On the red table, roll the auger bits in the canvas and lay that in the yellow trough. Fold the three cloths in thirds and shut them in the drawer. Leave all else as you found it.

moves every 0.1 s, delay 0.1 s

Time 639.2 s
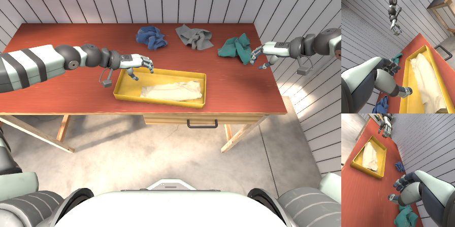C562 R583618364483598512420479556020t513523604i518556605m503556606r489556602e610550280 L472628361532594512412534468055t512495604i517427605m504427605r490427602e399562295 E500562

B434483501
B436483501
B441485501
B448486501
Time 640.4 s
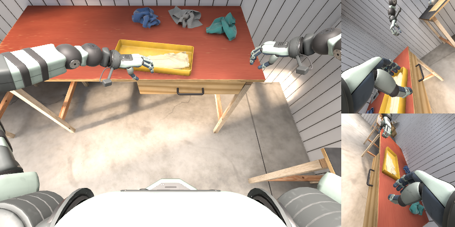C562 R583618364483598512420479556020t513523604i518556605m503556606r489556602e610550279 L472628361531594511411533468055t512495604i517427605m504427605r490427602e400562295 E500562

hold
hold
hold
hold
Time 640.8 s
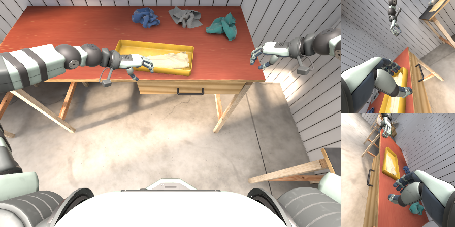C562 R583618365483598512420479556020t513523604i518556605m503556606r489556602e610550280 L472628362531594512411533468055t512495604i517427605m504427605r490427602e400562295 E500562

hold
hold
R492506495502504501500t500497500i500503500m500502500r500503500
R484513492503508502500t500494500i500506500m500506500r500507500
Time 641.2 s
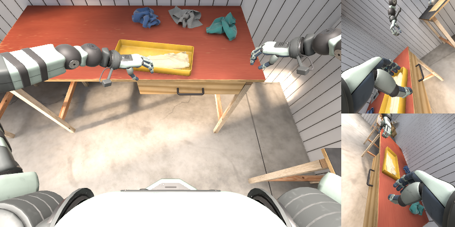C562 R582619364482598513421478557021t513522604i518556605m503556606r489556602e611550279 L472628361531594511411533468055t512495604i517427605m504427605r490427602e400562295 E500562

R476521488505511504500t500491500i500509500m500509500r500509500
R470526487506514505500r500508500
R467529486507516506500t500495500i500505500
R466530486507516506500r500502500
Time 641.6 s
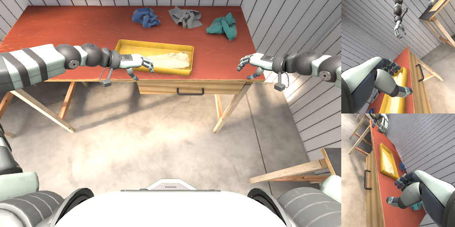C562 R570629360480595524435469569038t513514604i518565605m503565606r489566602e615556274 L472628361531594511411533468055t512495604i517427605m504427605r490427602e400562295 E500562

R466531485507516505500
R466530486506516505500
R466531489507516505500
R467532492508516505500
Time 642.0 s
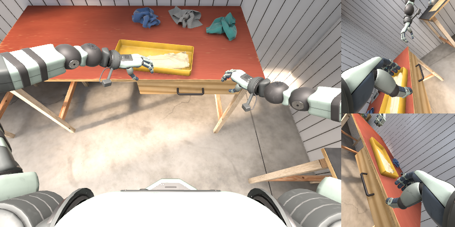C562 R556642356480591537454458578040t513513604i518566605m503565606r489566602e614565279 L472628362531594511411533468055t512495604i517427605m504427605r490427602e400562295 E500562

R468535498508516504500
R470536504508515503500
R471537509508515503500
R473537512508515502500e459554525
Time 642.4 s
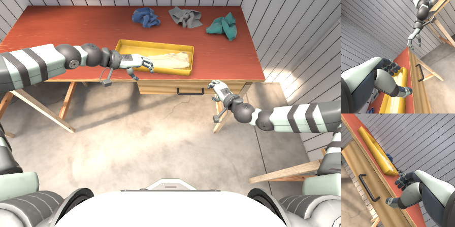C562 R544657358486585551474447581040t513513604i518566605m503565606r489566602e603582292 L472628361531594511411533468055t512495604i517427605m504427605r490427602e400562295 E500562

R474537512508515502500
R474537512509514502500
R475534512508513502500
R478530511507512501500
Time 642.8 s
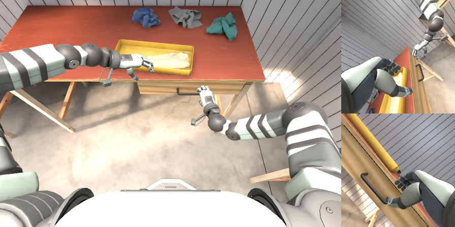C562 R534672364495578562492438578040t513513604i518566605m503565606r489566602e583604297 L472628361531594511411533468055t512495604i517427605m504427605r490427602e400562295 E500562

R483523508506510501500
R488516505504507501500
R495508502
R499502500501501500500
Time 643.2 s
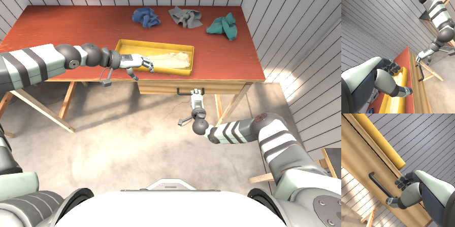C562 R529679367500575566500434575040t513513604i518566605m503565606r489566602e572614296 L472628361532594511411534468055t512495604i517427605m504427605r490427602e400562295 E500562

hold
hold
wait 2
R501499499
R502499499
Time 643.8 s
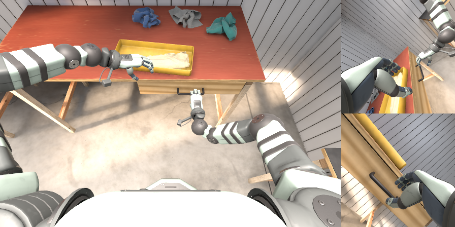C562 R529679367501574567500433574040t513513604i518566605m503565606r489566602e571614296 L472628361532594511411534468055t512495604i517427605m504427605r490427602e400562295 E500562

hold
hold
hold
R500500501t500504500i500497500m500497500r500496500
R499501504t500506499m500498499
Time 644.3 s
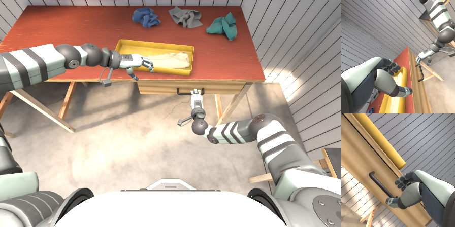C562 R529679367501574567500433574039t513514604i518565605m503565606r489566602e571614296 L472628361532594511411534468055t512495604i517427605m504427605r490427602e400562295 E500562

R498503507t501519496i499490498m500494498
R497504509t500501500i500498500m500498500
R497505510t500506499i500496500m500497500
R498504510t499492502i500503501m500501501
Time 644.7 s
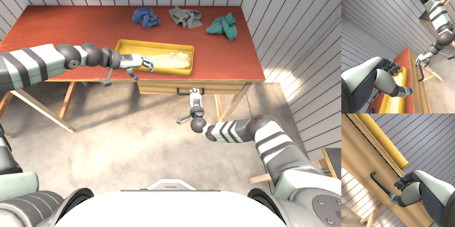C562 R528681371501574567500433574026t513522603i518560605m503561605r489562602e569615296 L472628361532594511411534468055t512495604i517427605m504427605r490427602e400562295 E500562

R498505509t500495501
R498507509
R499508508
R499508508
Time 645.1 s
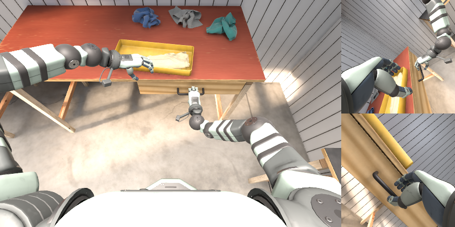C562 R527684375501574567500433574031t513518604i517561605m503561605r489562602e565618295 L472628361532594511411534468055t512495604i517427605m504427605r490427602e400562295 E500562

R500507507
R500507506
R500505504
R500503502500501500500
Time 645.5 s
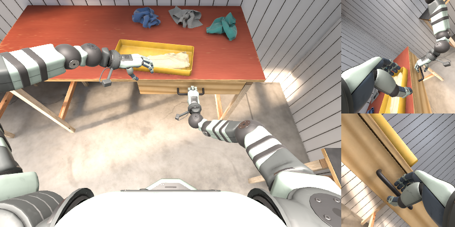C562 R527688379501574567500433574031t513518604i517562605m503561605r489562602e561620293 L472628361532594511411534468055t512495604i517427605m504427605r490427602e400562295 E500562

R501501500
hold
R501499499
hold
Rt500502500i500499500m500498500r500498500
Rt500505500i500496500m500495500r500494500
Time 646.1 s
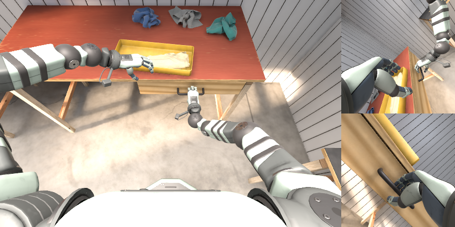C562 R527688379501574567501433574031t513518604i517561605m503561605r489562602e560621293 L472628361532594511411534468055t512495604i517427605m504427605r490427602e400562295 E500562

Rm500495500
Rt500505500i500496500m500495500r500494500
Rt500504500i500496500m500495500r500494500
Rt500504500i500496500m500495500r500494500
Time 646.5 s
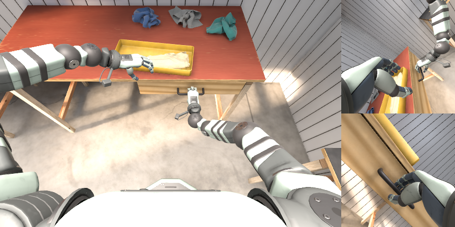C562 R527688379501574567501433574020t513523604i517557605m503555605r489555602e560621293 L472628361532594511411534468055t512495604i517427605m504427605r490427602e400562295 E500562

Rt500504500i500496500m500495500r500494500
Rt500504500i500495500m500495500r500494500
Rt500504500i500495500m500495500r500500499
Rt500504500i500495500m500495500
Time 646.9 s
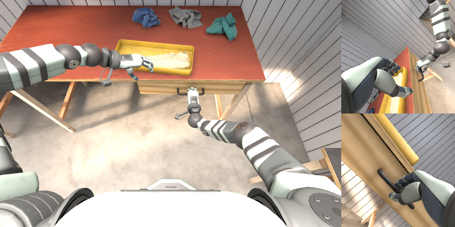C562 R527688379501574567501433574010t513528604i517551605m503549606r489551603e560621293 L472628361532594511411534468055t512495604i517427605m504427605r490427602e400562295 E500562

Rt500504500i500495500m500499500
Rt500504500i500495500
Rt500504500i501500500
Rt499504500i500500499m500500499
Rt500501500i500497499m500498499
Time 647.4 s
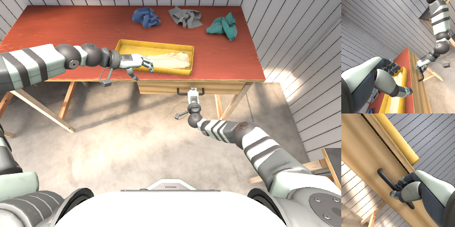C562 R527688379501574567501433574004t513533605i518549606m503549606r489553602e560621293 L472628361532594511411534468055t512495604i517427605m504427605r490427602e400562295 E500562

Rt501514494i499487496m500494497r500498499
Rt504528484i499479491m501489495r501496499
Rt506536476i498475487m501487493r501494498
Rt505533477m501489494
Rt505530479i499476487m500491495r500495498
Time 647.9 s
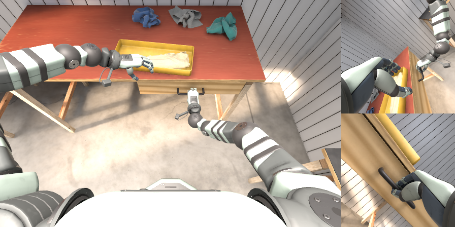C562 R527689379501575566501434575000t513539602i517546605m504544604r490550601e560621292 L472628361532594511411534468055t512495604i517427605m504427605r490427602e400562294 E500562

Rt505529480
Rm499492496
hold
hold
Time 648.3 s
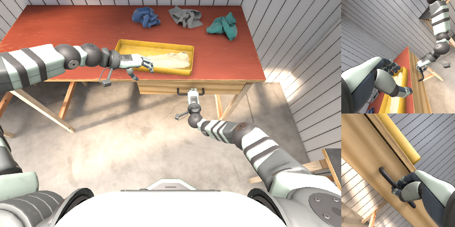C562 R527689378501575566501434575000t514539602i518546605m503543604r490549601e559621292 L472628361532594511411534468055t512495604i517427605m504427605r490427602e400562294 E500562

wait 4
R500494495
R500494493
R500494490t504529481i498476487m501493496r501495498
R500494488
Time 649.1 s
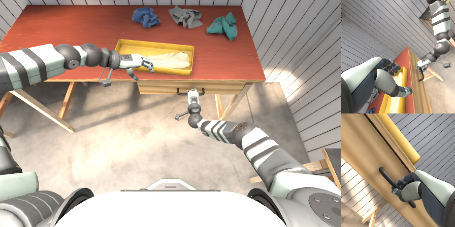C563 R527689378501575566501434575000t513539602i518546605m503543604r490549601e560621291 L472628361532594511411533468055t512495604i517427605m504427605r490427602e400562293 E500562

R500494486500500501500
R500494486e507500499
R500494486500500500500e506500498
R500494487e506499499
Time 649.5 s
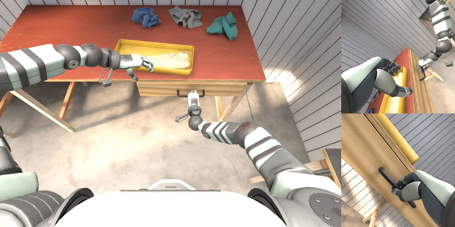C563 R527689374501575566501434575000t513539602i517546605m503543604r490549601e563621291 L472628360532594511411534468055t512495604i517427605m504427605r490427602e400562293 E500562

R500494487
R500494487500500501500
R500494487
R499494488i498475486
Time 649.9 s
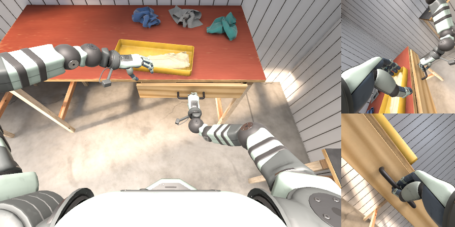C563 R527689371500576565501435576000t513539602i517546605m503543604r490549601e565620291 L472628360532594511411534468055t512495604i517427605m504427605r490427602e400562293 E500562

R499494489
R500494491
hold
R499494494
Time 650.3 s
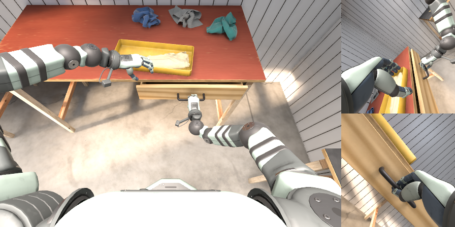C563 R527689369500576565501435576000t513539602i518546605m503543604r490549601e565620291 L472628361532594511411533468055t512495604i517427605m504427605r490427602e400562293 E500562

hold
hold
R500494490500500500500
R500494484499500500500
R499494478498500500500t505531479i498477488m501491495r500497499
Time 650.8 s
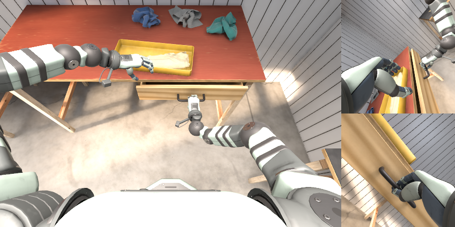C563 R527689367501577564501436577000t513539602i518546605m503543604r490549601e566620291 L472628360532594511411533468055t512495604i517427605m504427605r490427602e400562293 E500562

R499494474497500500500
R499494472497500501500
R499494472497500501500
R499495472497500500500
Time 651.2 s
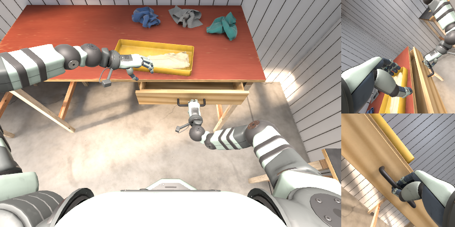C563 R527689358500580560501440580000t514539602i518546605m505543604r490550601e570618292 L472628360532594511411533468055t512495604i517427605m504427605r490427602e400562293 E500562

R499495472497500500500e506499499
R499495471497500500500
R499495471497500501500
R499495471497500501500
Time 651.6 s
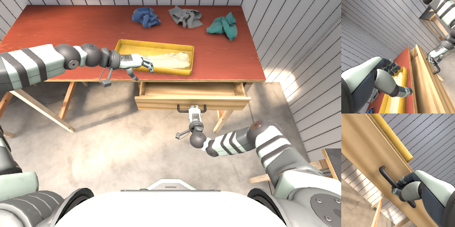C563 R527689349500583556501444583000t514539602i518546605m506543604r490550601e571618292 L472628361532594511411534468055t512495604i517427605m504427605r490427602e400562293 E500562

R499495472497500500500
R499495472497500500500
R499495472497500500500
R498495471497500500500e499504497
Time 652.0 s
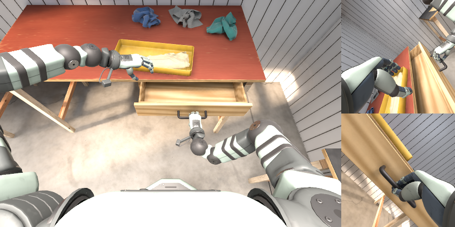C563 R527689339501585552501448585000t514539602i518546605m506543604r490550601e571618292 L472628361532594511411533468055t512495604i517427605m504427605r490427602e400562294 E500562

R497496470496500501500e507513486
R498496472496500501500e520524469
R499495475e521524465
R500495480499500500500e513517473
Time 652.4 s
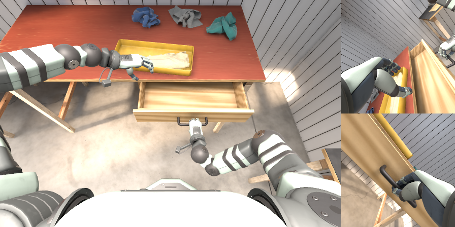C562 R526690331500588548501452588000t514540602i518547605m506543604r490550601e576625282 L472628361532594511411533468055t512495604i517427605m504427605r490427602e399562294 E500562

R500495485e508510482
R499495490500500500500t505529480i498475487r500495498e504505490
hold
hold
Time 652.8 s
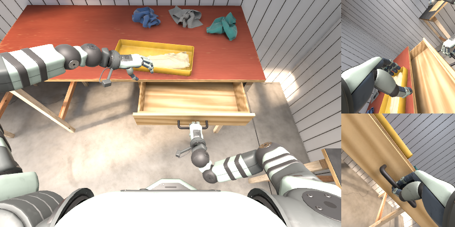C562 R527690328501588547501453588000t514540602i518547605m506543604r489549601e578628277 L472628361532594511411533468055t512495604i517427605m504427605r490427602e400562294 E500562

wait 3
B498500500
B497500500
B496500500
B495500500
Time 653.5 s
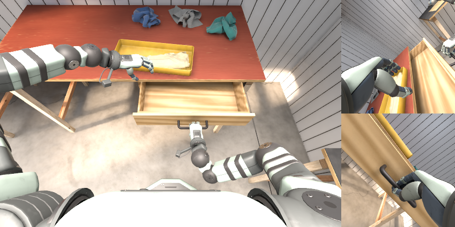C562 R527690328501588547501453588000t514540602i518547605m506543604r489549601e578628277 L472628361532594511411533468055t512495604i517427605m504427605r490427602e400562293 E500562

B493500500
Rm499490494r501495498 B492500500
B492500500
Rm500491495 B491500500
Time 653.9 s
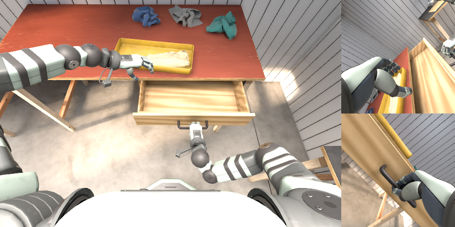C562 R527690328501588547501453588000t514540602i518547605m503542604r490549601e578628277 L472628361532594511411533468055t512495604i517427605m504427605r490427602e400562293 E500562

Rt505530479i498476487m502493495r500497499 B489500500
B488500500
B488500500
B487500500
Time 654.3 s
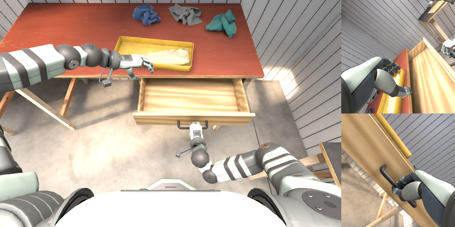C562 R526690328500588547501453588000t513540602i518547605m503542603r489549601e578628276 L472628361532594511411533468055t512495604i517427605m504427605r490427602e400562293 E500562

R500495495 B486501500
B485501500
B485500500
B484500500
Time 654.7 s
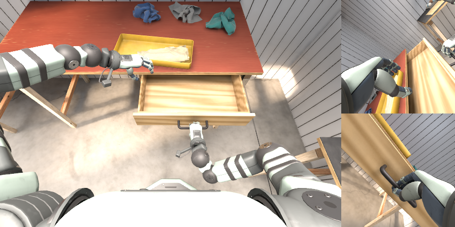C563 R527690328500588547501453588000t513540602i518546605m503542603r489549601e579628276 L472628361532594511411533468055t512495604i517427605m504427605r490427602e400562293 E500562

B484500500
B483500500
B483500500
B482500500
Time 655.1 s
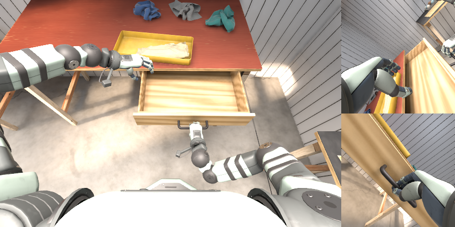C563 R527690328500588547501453588000t513540602i518547605m503542603r489549601e579628276 L472628361532594511411533468055t512495604i517427605m504427605r490427602e400562293 E500562

B482500500
B482500500
B482500500
B482500500
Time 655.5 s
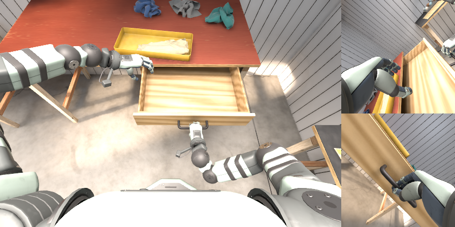C562 R527690328500588547501453588000t513540602i518547605m503542603r489549601e578628276 L472628361532594511411533468055t512495604i517427605m504427605r490427602e400562293 E500562

B482500500
B483501500
B483501500
B483500500
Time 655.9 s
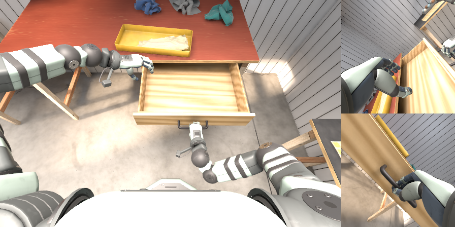C562 R527690328500588547501453588000t513540602i518546605m503542603r489549601e578628277 L472628361531594511411533468055t512495604i517427605m504427605r490427602e400562293 E500562

B483500500
B484500500
B484500500
B485500500
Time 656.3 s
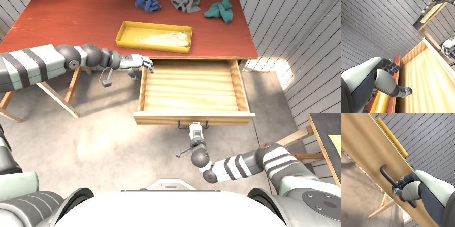C562 R527690328500588547501453588000t513540602i518547605m503542603r489549601e578628276 L472628361532594511411533468055t512495604i517427605m504427605r490427602e400562293 E500562

B486500500
B487500500
B487500500
B488500500
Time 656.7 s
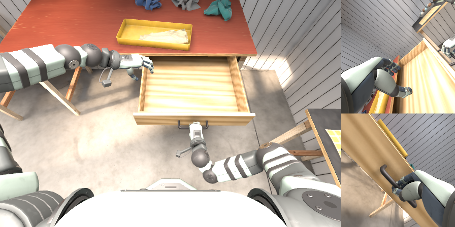C562 R527690328500588547501453588000t513541602i518547605m503542603r489549601e578628277 L472628361532594511411533468055t512495604i517427605m504427605r490427602e400562293 E500562

B489500500
B491500500
B491500500
B492500500
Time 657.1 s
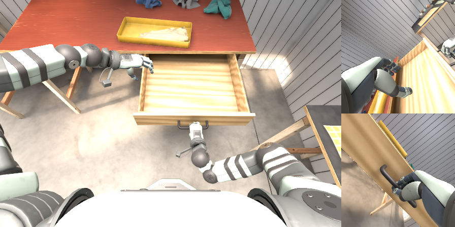C562 R527690328500588547501453588000t513540602i518546605m503542603r489549601e578628277 L472628361532594511411533468055t512495604i517427605m504427605r490427602e400562294 E500562

B493500500
B495501500
B496500500
B497500500
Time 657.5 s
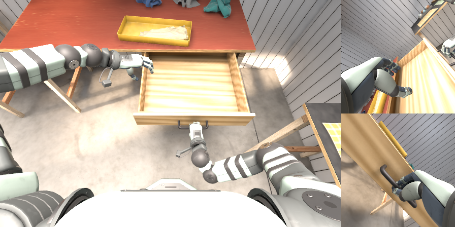C562 R527690328500588547501453588000t513541602i518547605m503542603r489549601e578628277 L472628361531594511411533468055t512495604i517427605m504427605r490427602e400562294 E500562

hold
hold
hold
hold
R500498497
